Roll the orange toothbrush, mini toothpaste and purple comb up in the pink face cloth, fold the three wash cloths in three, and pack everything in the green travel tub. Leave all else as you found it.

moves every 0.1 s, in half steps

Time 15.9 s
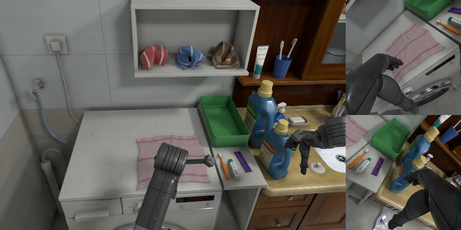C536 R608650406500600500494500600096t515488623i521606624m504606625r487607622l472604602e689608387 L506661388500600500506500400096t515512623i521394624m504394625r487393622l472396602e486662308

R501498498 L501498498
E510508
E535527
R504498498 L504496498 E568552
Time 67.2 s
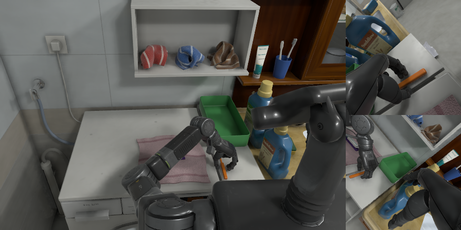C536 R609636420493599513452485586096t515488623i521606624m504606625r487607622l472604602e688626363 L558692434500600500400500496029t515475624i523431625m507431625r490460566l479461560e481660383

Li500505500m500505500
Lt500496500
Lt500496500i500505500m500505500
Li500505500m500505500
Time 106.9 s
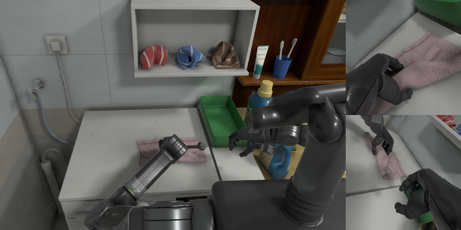C536 R569673437480597515424475560028t515525624i521568625m504569625r487569622l473571609e670631385 L506691446498598517513517402037t515478624i521425626m504426625r487428622l473427609e459671358

Li500507499m500502500r500503500
hold
hold
Ll500501500
hold
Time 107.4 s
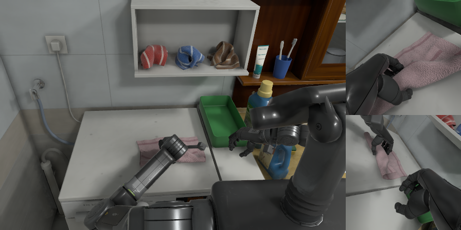C536 R569673437480597515424475560028t515525624i521568625m504569625r487569622l473571609e670631385 L506691446498598517513517402037t516478624i521425625m504426625r487429622l473429609e459671358

hold
L499498498
L499498498496500499500
L499496496490500499500
L502494494486500498500
L502492492482500497500
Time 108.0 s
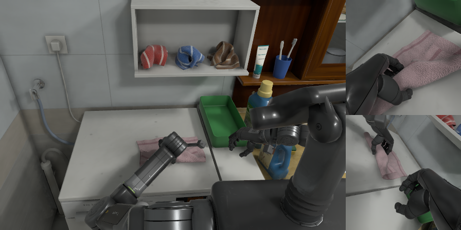C536 R569673437480597515424475560028t515525624i521568625m504569625r487569622l473571609e670631385 L506691445498599511513511402037t516478624i521425625m504426625r487429622l473429609e459670359

L500492492478500496500
L501490490474500497500
L503492490474500497500
L503492490474500497500m500502499
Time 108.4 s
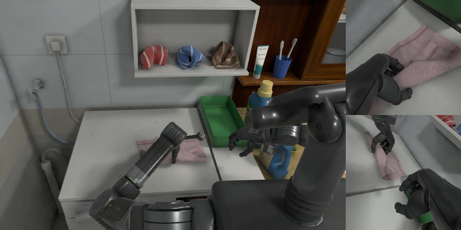C536 R569673437480597515424475560028t515525624i521568625m504569625r487569622l473571609e670631385 L507690443501600493513493401035t516477624i521426625m504427625r487429622l473429609e461668365

L500492492472500497500t500491499
L500490492472500497500
L500490492474500497500m500501500
L500492492474500497500i500506499r500503499l500501500
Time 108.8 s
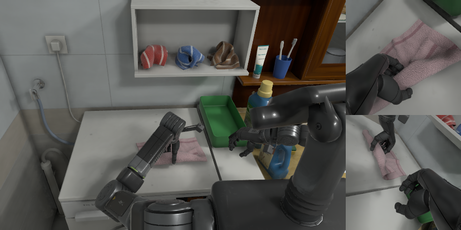C536 R569673437480597515424475560028t515525624i521568625m504569625r487569622l473571609e670631385 L507688440503596474513474404035t516477624i521426625m504427625r487429622l473429609e465665371

L500494492474500497500t500490498m500502500
L500492492474500495500e511478528
L502492492472500495500e505470528
L500494494472500497500e501464527
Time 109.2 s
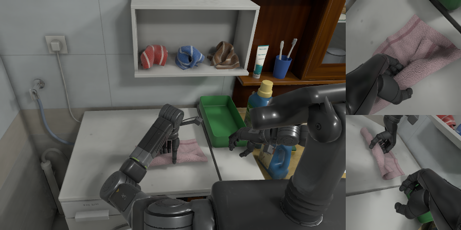C536 R569673437480597515424475560028t515525624i521568625m504569625r487569622l473571609e670631385 L507687438506589455512455412035t516476624i521426625m504427625r487430622l473429609e467660376

L499494496474500497500e503462528
L499496498474500497500e506462526
L500496500474500497500e509464527
L500496500474500497500e511464528
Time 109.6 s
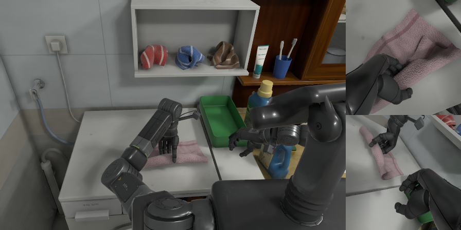C536 R569673437480597515424475560028t515525624i521568625m504569625r487569622l473571609e670630385 L507686437508578438510438422034t516476624i521426625m504427625r487430622l473429609e468652382

L500498500474500497500e514464526
L500496500474500495500i500507499e518464525
L499498502474500495500e524466527
L499500504474500497500l500501500e532464529
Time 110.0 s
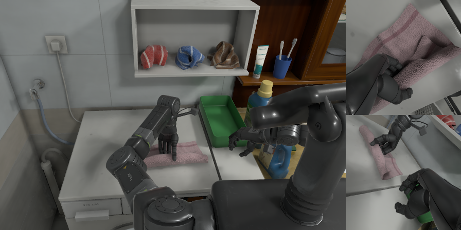C536 R569673437480597515424475560028t515525624i521568625m504569625r487569622l473571609e670631385 L507685437510564424508424436034t516476624i521427625m504428625r487430622l473429609e472645388

L499502504474500497500r500503500
L498502506474500497500t500494499i500505499m500502500r500503500l500502500e549466527
L498504506476500498500
L498500506482500499500
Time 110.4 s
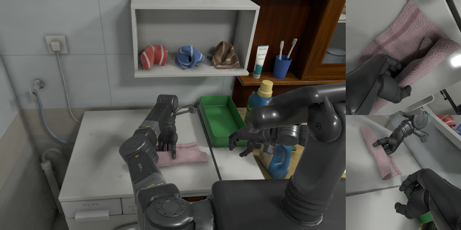C536 R569673437480597515424475560028t515525624i521568625m504569625r487569622l473571609e670630385 L507686439511548413506413452026t516471623i521430625m504430625r487432622l473431609e482638394

L499502502486500498500t500494499i500506499m500501500r500502500l500502500
L498500499492500498500
L499502498494500498500r500502500
Lt500493499
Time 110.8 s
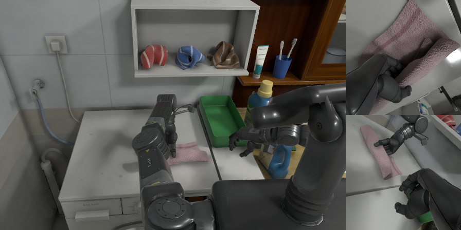C536 R569673437480597515424475560028t515525624i521568625m504569625r487569622l473571609e670631385 L507685439512542410505409459025t516471623i521430625m504432625r487433622l473432609e489635396

Lr500502500l500501500
hold
Li499506499m500501499r500503499
Ll500501500
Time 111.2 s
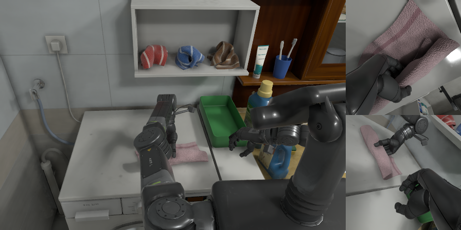C536 R569673437480597515424475560028t515525624i521568625m504569625r487569622l473571609e670631385 L507685439512542410505409459025t516471624i521430625m504432625r487433622l473433609e490634397

Lm500501500
Li500506499l500501500
Rt500496500i500504500m500504500r500504500l500504500
R495498497502500501500t500491500i500510500m500510500r500510500l500510500 Ll500501500
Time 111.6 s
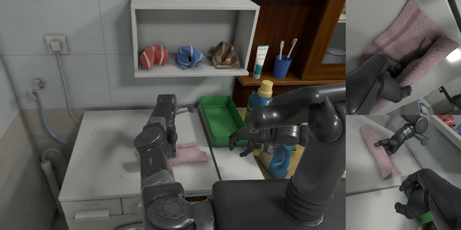C536 R569673437480597515424475560029t515524624i521569625m504569625r487569622l473571609e670631385 L507686440512542410505409459024t516471624i521431625m504433625r487434622l472433609e490634397

R489498493503502503500t500486500i500515500m500515500r500511500l501512500 Lt499494498
R482498489505508505500t500487500i500513500m500513500r500512500l501511500 Lt499495499i500505500
R477498486507512506500t500491500r500509499 Lt499496499
R470496482511514507500l500504500 Lt499495499
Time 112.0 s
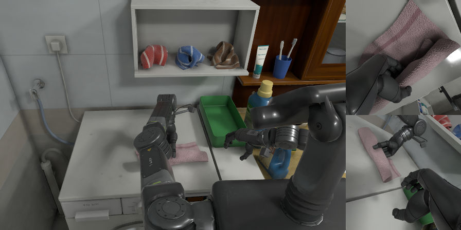C536 R566673436478596519428471562059t515510624i521584625m504584625r487583622l473585610e669634385 L507686440512542410505409459025t516472624i521431626m504433625r487434622l472434610e490634397

R462498480512516509500l499503500 Lr501503500l500501500
R458498479513518512500i500501500r500501500e472546505 Lt499496500i500504499
R458498479515518512500 Lt499497500i500503499m500499500
R458496477516520510500 Lt499497500l500501500
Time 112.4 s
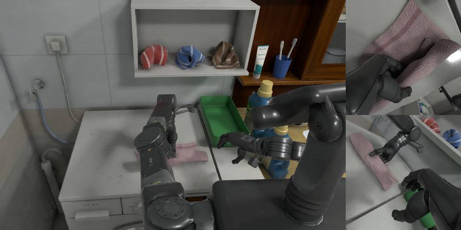C536 R558672432474591531438459567062t515508624i521585625m504585625r487586621l472588610e663643386 L507686440512542410505409459026t516473625i521431626m504433625r488435622l472434610e490634397

R457498476514520510500
R456496478515518512500l500501500 Lt500497499l500501500
R458498479515518512500
R458498479515520512500
